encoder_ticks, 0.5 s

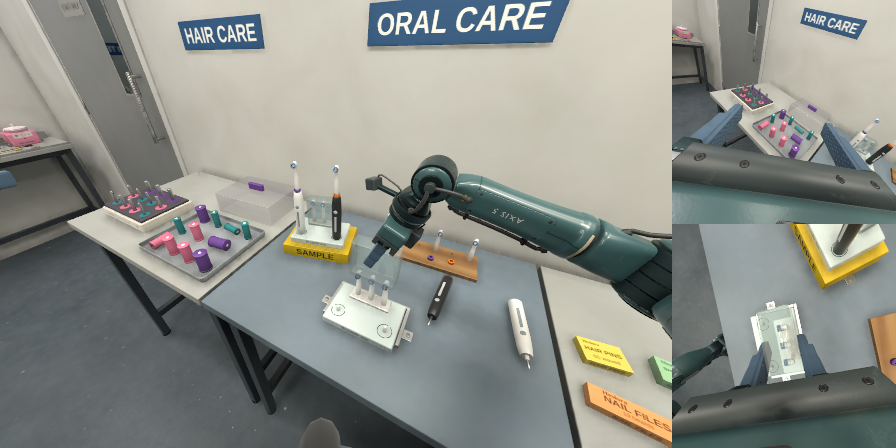R joints 77 41 -70 102 -97 80 0, 502 -107 174, 20 34 -92, 86 -52 -1, 37. L joints 6 49 48 133 -125 79 15, 413 464 392, 97 11 -19, 12 -99 4, 110. Torso joints 375. Base. Head -3 34. Camera 118 -5 521, 82 -4 -57, -5 -100 0
2926,2513,1247,3210,947,2956,2048,37,2118,2607,2594,3567,626,2949,2218,110,375,0,0,2048,2014,2440

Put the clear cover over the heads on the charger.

2852,2516,1213,3203,883,2882,2035,35,2118,2607,2594,3567,626,2949,2218,110,375,0,0,2048,2014,2440
